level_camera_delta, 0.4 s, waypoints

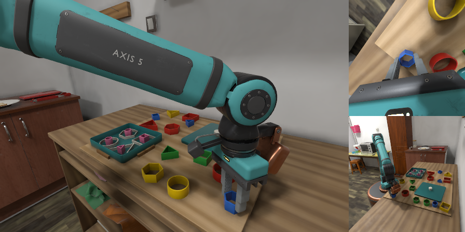R 115 300 290, 0 100 0, -34 0 94, 36. Base. Camera 340, -2 34 94, 100 5 0

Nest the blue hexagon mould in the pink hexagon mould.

R497494503500502500497 B500500500
